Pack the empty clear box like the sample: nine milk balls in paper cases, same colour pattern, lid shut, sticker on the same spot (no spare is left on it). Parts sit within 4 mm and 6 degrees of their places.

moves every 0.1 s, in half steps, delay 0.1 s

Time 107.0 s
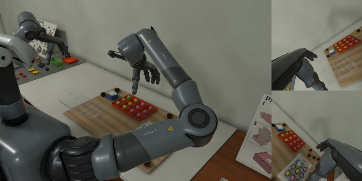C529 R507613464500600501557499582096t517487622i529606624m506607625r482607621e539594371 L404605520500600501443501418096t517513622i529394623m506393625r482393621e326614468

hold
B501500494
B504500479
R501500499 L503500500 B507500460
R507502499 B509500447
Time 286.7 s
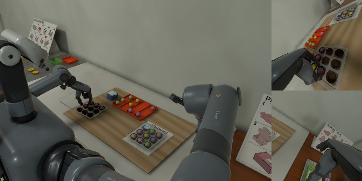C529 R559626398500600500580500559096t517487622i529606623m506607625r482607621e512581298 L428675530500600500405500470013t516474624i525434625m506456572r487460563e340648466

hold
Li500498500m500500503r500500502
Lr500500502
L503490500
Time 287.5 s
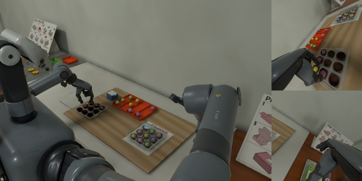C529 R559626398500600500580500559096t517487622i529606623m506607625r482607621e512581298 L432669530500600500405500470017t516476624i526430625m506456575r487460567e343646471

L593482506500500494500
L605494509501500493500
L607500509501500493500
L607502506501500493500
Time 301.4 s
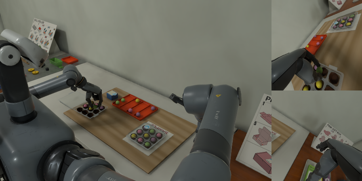C529 R559626398500600500580500559096t517487622i529606623m506607625r482607621e512581298 L445672517500600500405500470009t516473624i525438625m506456571r487460564e344646472

L500518500
L500510500
hold
hold
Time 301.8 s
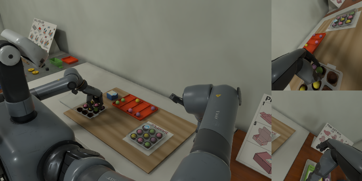C529 R559626398500600500580500559096t517487622i529606623m506607625r482607621e512581298 L445675517500600500405500470009t516473624i525438625m506456571r487460564e344647471

hold
Lt500498500i500502500
Lt500501500i500501500
Li500499500
Lt500502500i500498500
Lt500502500i500497500
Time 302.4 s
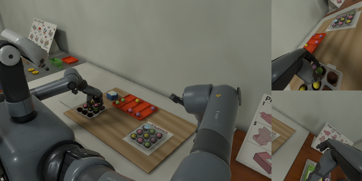C529 R559626398500600500580500559096t517487622i529606623m506607625r482607621e512581298 L445675517500600500405500470011t516474624i525437625m506456571r487460564e344647471

Lt500503500i500497500
Li500495500m500500501r500500501
Lm500500502r500500502
Lm500500503
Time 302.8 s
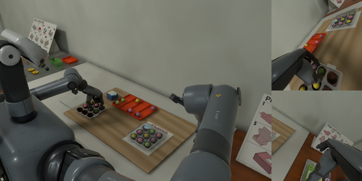C529 R559626398500600500580500559096t517487622i529606623m506607625r482607621e512581298 L445675517500600500405500470016t516477624i525432625m506456572r487460565e344647471

Lt501500500r500500502
hold
hold
L501490501
L504476504
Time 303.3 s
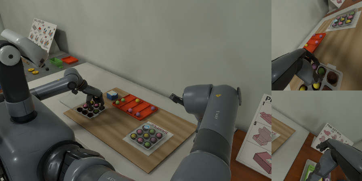C529 R559626398500600500580500559096t517487622i529606623m506607625r482607621e512581298 L445674517500600500405500470017t517477624i525431625m506456574r487460566e344647471

L518464513501502501500
L535458527500502506500
L556464543499504510500
L575482556499506513500
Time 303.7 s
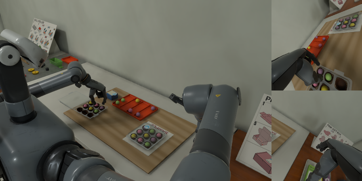C529 R559626398500600500580500559096t517487622i529606623m506607625r482607621e512581298 L453666523496600500404496472017t517477624i525431625m506456574r487460566e353642481

L583498561500506514500
L585510563500506514500
L572518553500506514500
L554522537501506513500
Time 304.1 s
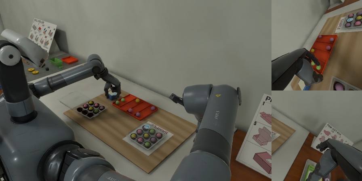C529 R559626398500600500581500559096t517487622i529606623m506607625r482607621e512581298 L471668537483599499404483477017t517477624i525431625m506456574r487460566e377639493

L534520523501504510500
L517514511501502504500
L507508504
hold
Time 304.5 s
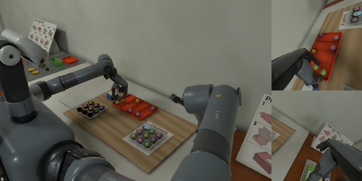C529 R559626398500600500580500559096t517487622i529606623m506607625r482607621e512581298 L474670539480598499404480478017t517477624i525431625m506456574r487460566e384638494

L500500500500500500500
hold
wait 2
L496520499t500498500i500501500
L493538499
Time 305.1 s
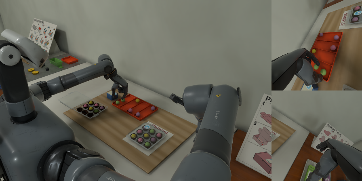C529 R559626398500600500580500559096t517487622i529606623m506607625r482607621e512581298 L474671539480598499404480478017t517477624i525431625m506456574r487460566e384639494

L494536500
L497522500
L499512499
L499504499
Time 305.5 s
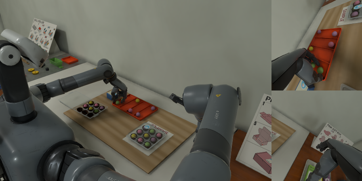C529 R559626398500600500580500559096t517487622i529606623m506607625r482607621e512581298 L473678539480598499404480478014t517475624i525432625m506456574r487460566e383641493

hold
hold
Lt500497500i500504500
Lt500495500i500506500
Lt500495500i500507500
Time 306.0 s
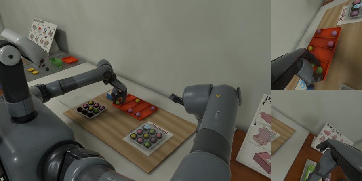C529 R559626398500600500580500559096t517487622i529606623m506607625r482607621e512581298 L473678539480598499404480478011t517473624i525435625m506456574r487460566e383641493

Lt500495500i500507500
Lt500497499i500504499
Lm500500498r500500498
L499498501
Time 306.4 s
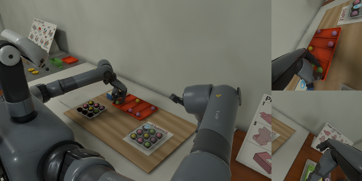C529 R559626398500600500580500559096t517487622i529606623m506607625r482607621e512581298 L473678539480598499404480478009t516472624i525438626m506456574r487460566e383641493

L496484499m500500497r500500498
L492468497
L479454493501500499500
L462446487501498496500
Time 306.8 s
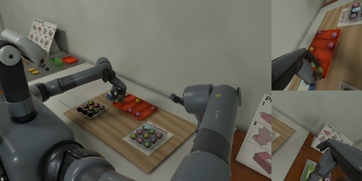C529 R559627398500600500580500559096t517487622i529606623m506607625r482607621e512581298 L471672538480598500404481478009t516472624i525437625m506456571r487460564e380639493

L436458478500496492500
L417476473500496492500
L405490470499496490500
L404496468499496490500r500499499
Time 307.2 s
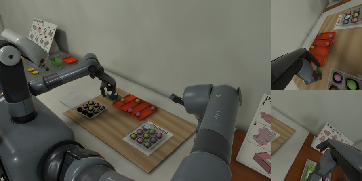C529 R559626398500600500580500559096t517487622i529606623m506607625r482607621e512581298 L454665533487599500404487475009t516472624i525437625m506456571r487460564e361637488

L405500467500496492500e406502442
L405502467500496492500
L404506468497496492500
L408510470499496493500
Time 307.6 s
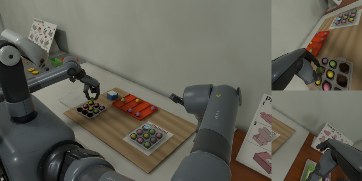C529 R559626398500600500580500559096t517487622i529606623m506607625r482607621e512581298 L434666526494600500404495473009t516472624i525437625m506456571r487459563e341639473

L425516476499496493500
L446518483499496493500
L469514491
L486508497501498499500
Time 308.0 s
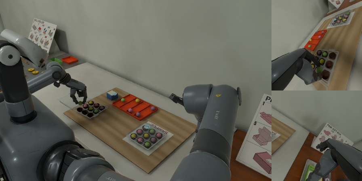C529 R559626398500600500580500559096t517487622i529606623m506607625r482607621e512581298 L422669522500600500405500470009t516472624i525437625m506456571r487459563e334644460

hold
L497500500
hold
hold
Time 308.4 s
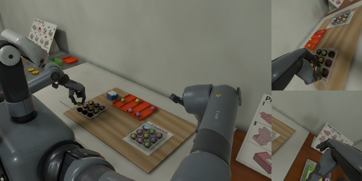C529 R559626398500600500580500559096t517487622i529606623m506607625r482607621e512581298 L422669522500600501405500470009t516472624i525437625m506456571r487459563e333645459

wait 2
L501516499
L501532496
L501530496
L500520497
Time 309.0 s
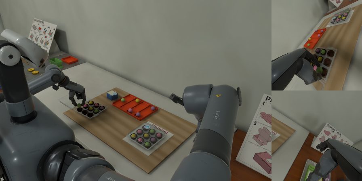C529 R559626398500600500580500559096t517487622i529606623m506607625r482607621e512581298 L422673521500600500405500470009t516472624i525437625m506456571r487459563e333646458

hold
L500502500
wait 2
Lt501499500i500502500
Lt500501500i500501500
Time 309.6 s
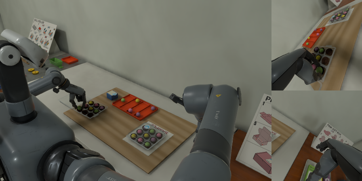C529 R559626398500600500580500559096t517487622i529606623m506607625r482607621e512581298 L422675521500600501405500470009t516472624i525437625m506456571r487459563e333646458

Li500499500
Lt500502500i500498500
Lt500502500i500497500
Lt500503500i500496500
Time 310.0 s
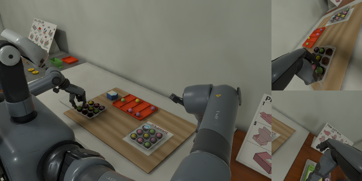C529 R559626398500600500580500559096t517487622i529606623m506607625r482607621e512581298 L422675521500600501405500470011t516474624i525436626m506456571r487459563e333646458

Lt500504500i500494500m500500502r500501502
Lt500502500i500496499m500500503
Lr500501503
Lm500500502
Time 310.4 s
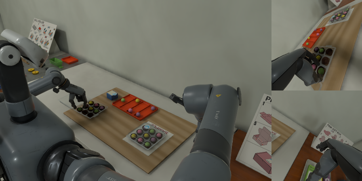C529 R559626398500600500580500559096t517487622i529606623m506607625r482607621e512581298 L422675521500600501405500470017t516477624i526431625m506456574r487460565e333646458

L503492500
L507476499
L524464496500504500500
L545458495499508501500
